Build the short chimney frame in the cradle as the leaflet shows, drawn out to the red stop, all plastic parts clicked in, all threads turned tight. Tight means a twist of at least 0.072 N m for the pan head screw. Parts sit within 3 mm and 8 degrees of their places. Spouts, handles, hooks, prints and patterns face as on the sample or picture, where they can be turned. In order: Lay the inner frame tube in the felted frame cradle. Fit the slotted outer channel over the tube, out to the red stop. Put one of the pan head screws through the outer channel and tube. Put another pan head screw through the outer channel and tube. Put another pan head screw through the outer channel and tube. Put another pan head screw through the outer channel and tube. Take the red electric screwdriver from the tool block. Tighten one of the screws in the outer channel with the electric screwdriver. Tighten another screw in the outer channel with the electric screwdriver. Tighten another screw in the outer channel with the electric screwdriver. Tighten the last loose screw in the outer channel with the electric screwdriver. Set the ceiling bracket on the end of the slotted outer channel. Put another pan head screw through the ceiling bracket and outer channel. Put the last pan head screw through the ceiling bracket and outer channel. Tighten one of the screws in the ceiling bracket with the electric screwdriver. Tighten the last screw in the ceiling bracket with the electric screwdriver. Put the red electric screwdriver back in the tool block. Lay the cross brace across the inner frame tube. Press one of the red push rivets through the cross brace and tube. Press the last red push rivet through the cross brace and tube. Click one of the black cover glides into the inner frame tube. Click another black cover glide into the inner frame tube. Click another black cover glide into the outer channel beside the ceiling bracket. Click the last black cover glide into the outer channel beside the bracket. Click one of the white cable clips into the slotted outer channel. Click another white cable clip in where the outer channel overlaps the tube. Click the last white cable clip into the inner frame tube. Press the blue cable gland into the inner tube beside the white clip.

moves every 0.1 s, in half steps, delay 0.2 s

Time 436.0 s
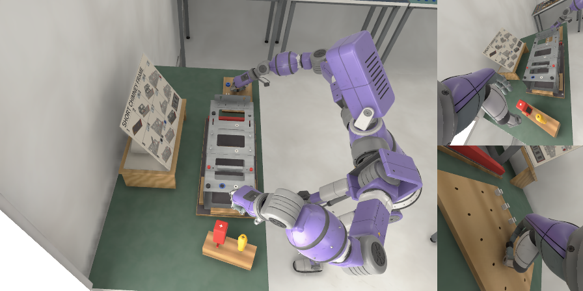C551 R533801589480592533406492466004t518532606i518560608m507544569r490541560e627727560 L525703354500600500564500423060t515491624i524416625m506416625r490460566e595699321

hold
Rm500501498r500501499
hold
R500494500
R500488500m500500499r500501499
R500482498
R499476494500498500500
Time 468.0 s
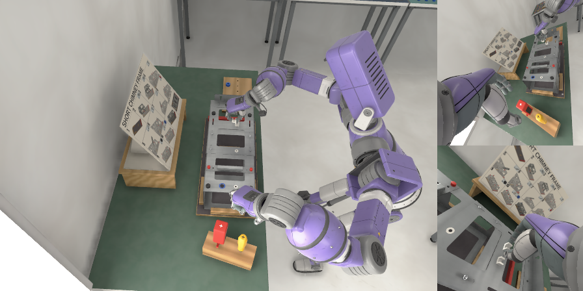C551 R523747478502598519400500508004t515534624i515562625m507544563r490542556e576722530 L525703354500600500564500423060t515491624i524416625m506416625r490460566e595699321

R507520409498496500500e464478439
R507526427e473484450
R504530455e485492469
R502524480e495500488
R501510494500498500500e497502494
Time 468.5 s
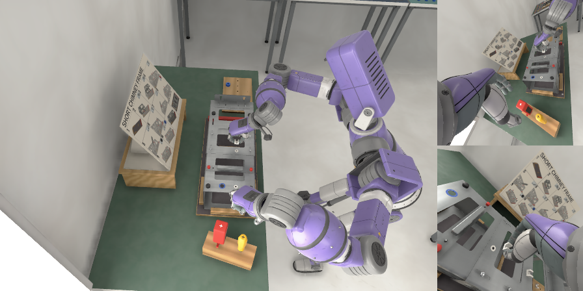C551 R525753454501598519400500505004t515534624i515562625m507544563r490542556e568716516 L525704353500600500564500423060t515491624i524416625m506416625r490460566e595699321

Rt500512496i502487496m500501499r500501500
hold
hold
R500500500
hold
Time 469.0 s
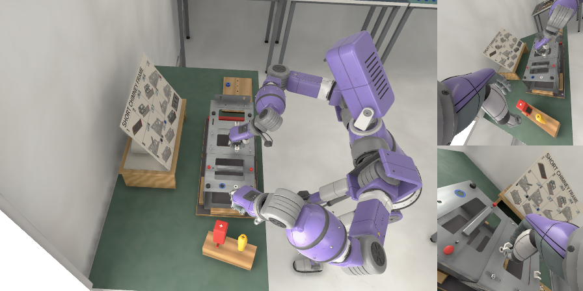C551 R526755453501598519400500505004t515534624i515562625m507545562r490543556e568716516 L525703354500600500564500423060t515491624i524416625m506416625r490460566e595699321

hold
R500508498500502500500
R502514498500504502500
R500514500
R500510500
R500508500
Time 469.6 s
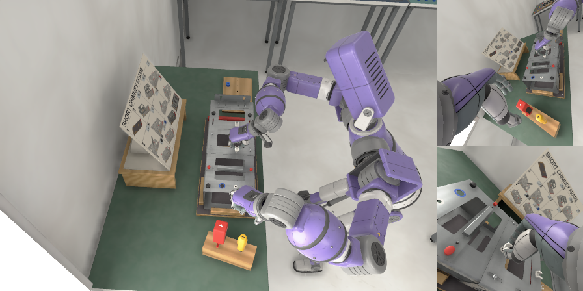C551 R526757453500598519400499506004t515534624i515562625m507545562r490543556e568718515 L525703354500600500564500423060t515491624i524416625m506416625r490460566e595699321

R500508500
hold
hold
hold
Rt501506498i501493498
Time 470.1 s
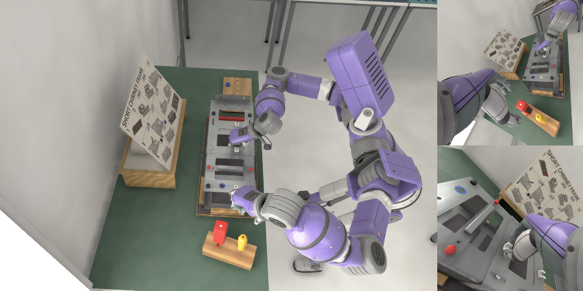C551 R525758453500598519400499506004t514534624i515562625m507545562r490543556e568719515 L525703354500600500564500423060t515491624i524416625m506416625r490460566e595699321

Rt500499500i500499500
Ri500501500
Rt500499500i500502500
Rt500498500i500502500
Rt500497500i500503500
hold
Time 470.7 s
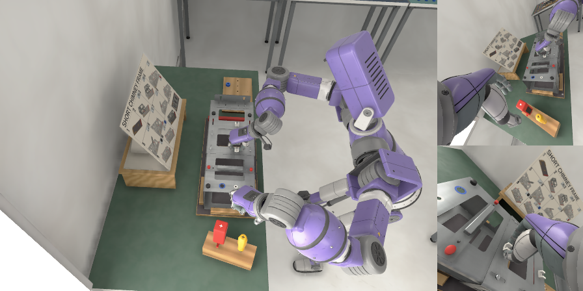C551 R526758453500598519400499506007t514532624i515564625m507545562r490543556e568719515 L525703354500600500564500423060t515491624i524416625m506416625r490460566e595699321

Rt501497500i500501500m500499505r500498504
Rt501497500m500498507r500499505
Rm500498508r500499505
Rm500500504r500499506
Ri500501500m499501504
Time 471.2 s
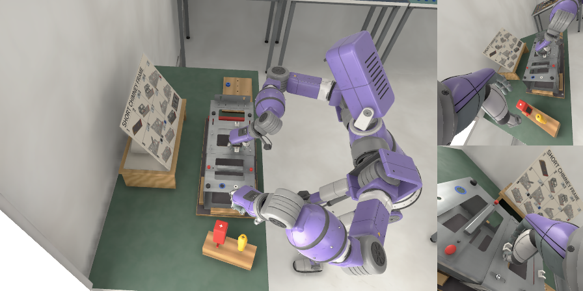C551 R526758453500598519400499506012t515528624i515566625m507543568r490542560e568719515 L525703354500600500564500423060t515491624i524416625m506416625r490460566e595699321

Rm499500502r500499504
Rm500500502
Rm500500502
R500496500496504500500
R500486502492510501500
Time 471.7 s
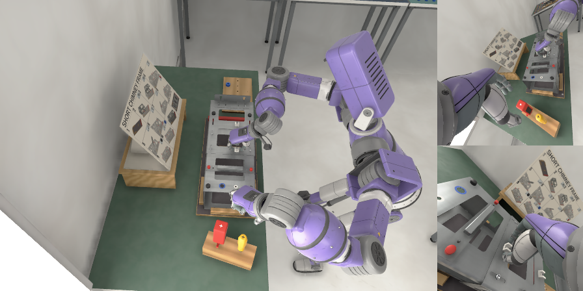C551 R526758453500598519400499506013t515527624i515568625m506543573r490540566e568719515 L525703354500600500564500423060t515491624i524416625m506416625r490460566e595699321

R496482504488514501500
R490482505484516502500
R483488508482518502500
R477494512482520502500
R479504510486516501500
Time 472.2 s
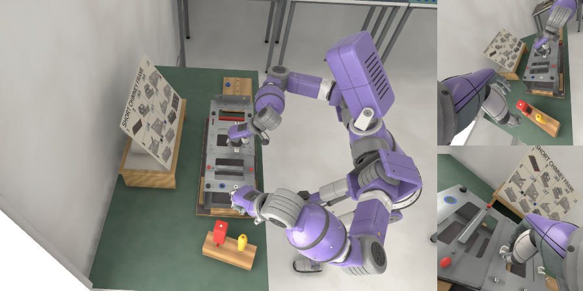C551 R523755453501600507402499520013t515527624i515568625m506543574r490540566e568719517 L525703354500600500564500423060t515491624i524416625m506416625r490460566e595699321

R488512505492508501500
R496516502
R498520500500502502500
R500524500
R502530500t500497501
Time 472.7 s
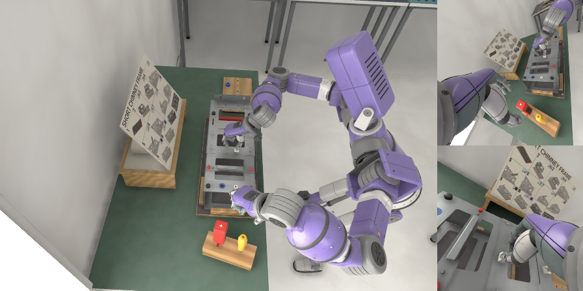C551 R520756454500600500404500528012t515529623i515568625m506543574r490540566e569722518 L525703354500600500564500423060t515491624i524416625m506416625r490460566e595699321

R502532502
R500530502t501495502
Rt501494503
Rt501493503
Rt501492503
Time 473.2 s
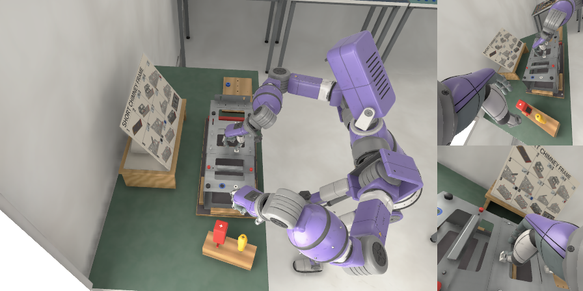C551 R520757454499600499404500528010t514530623i515568625m506543574r490540566e570723518 L525703354500600500564500423060t515491624i524416625m506416625r490460566e595699321

Rt501491503
hold
R500514504t502489503i500501500e503496506
R501480506t502488503
R498460522t501487502
R499454550500502502500
R498468581500506500500t499503499
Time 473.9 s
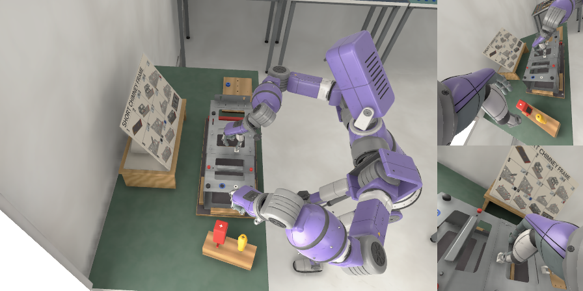C551 R520753457500600500404500528021t516520626i515569625m506543574r490540566e570719520 L525704354500600500564500423060t515491624i524416625m506416625r490460566e595699321

R494484601500508500500t499507498
R493496605500506500500t499507498e551494571
R493500607500506500500e557492571
R497498607
R499494607500500500500
